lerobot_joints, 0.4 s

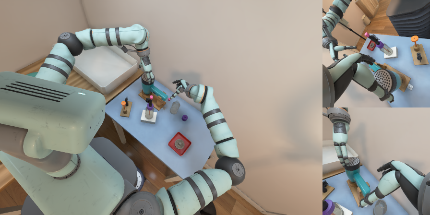R joints 85 51 -64 90 -95 53 -159, 562 -15 235, -27 50 -82, 88 48 0, 61, tips 13 -11 103, 13 89 104, 5 36 62. L joints 92 57 -68 80 147 -97 -36, 542 158 230, 12 15 -98, 29 94 18, 81, tips 13 15 101, 18 -93 102, 4 -93 104. Torso joints 230. Base. Camera 128 -181 835, 45 21 -87, 61 -78 13
{"right_j1.pos": 85.3, "right_j2.pos": 51.3, "right_j3.pos": -64.5, "right_j4.pos": 89.6, "right_j5.pos": -94.8, "right_j6.pos": 53.4, "right_j7.pos": -158.7, "right_grip.pos": 76, "right_thumb_x.pos": 12.7, "right_thumb_y.pos": -11.0, "right_thumb_z.pos": 102.9, "right_index_x.pos": 13.1, "right_index_y.pos": 89.1, "right_index_z.pos": 103.8, "right_middle_x.pos": 5.5, "right_middle_y.pos": 36.3, "right_middle_z.pos": 62.0, "left_j1.pos": 91.8, "left_j2.pos": 57.0, "left_j3.pos": -67.7, "left_j4.pos": 80.4, "left_j5.pos": 146.6, "left_j6.pos": -97.1, "left_j7.pos": -36.4, "left_grip.pos": 100, "left_thumb_x.pos": 12.9, "left_thumb_y.pos": 14.7, "left_thumb_z.pos": 101.2, "left_index_x.pos": 17.5, "left_index_y.pos": -92.9, "left_index_z.pos": 101.9, "left_middle_x.pos": 3.6, "left_middle_y.pos": -92.9, "left_middle_z.pos": 103.5, "t1.pos": 229.5, "forward.pos": 0.0, "left.pos": 0.0, "turn_left.pos": 0.0}

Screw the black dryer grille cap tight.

{"right_j1.pos": 85.3, "right_j2.pos": 51.2, "right_j3.pos": -64.5, "right_j4.pos": 89.5, "right_j5.pos": -94.8, "right_j6.pos": 53.4, "right_j7.pos": -158.8, "right_grip.pos": 76, "right_thumb_x.pos": 12.8, "right_thumb_y.pos": -10.9, "right_thumb_z.pos": 102.8, "right_index_x.pos": 13.3, "right_index_y.pos": 89.5, "right_index_z.pos": 103.8, "right_middle_x.pos": 5.2, "right_middle_y.pos": 36.4, "right_middle_z.pos": 61.4, "left_j1.pos": 89.3, "left_j2.pos": 73.8, "left_j3.pos": -64.5, "left_j4.pos": 108.9, "left_j5.pos": 132.3, "left_j6.pos": -76.9, "left_j7.pos": -26.0, "left_grip.pos": 100, "left_thumb_x.pos": 13.3, "left_thumb_y.pos": 14.4, "left_thumb_z.pos": 101.3, "left_index_x.pos": 18.0, "left_index_y.pos": -93.9, "left_index_z.pos": 102.1, "left_middle_x.pos": 3.7, "left_middle_y.pos": -93.1, "left_middle_z.pos": 103.5, "t1.pos": 229.6, "forward.pos": 0.1, "left.pos": -0.1, "turn_left.pos": 0.0}
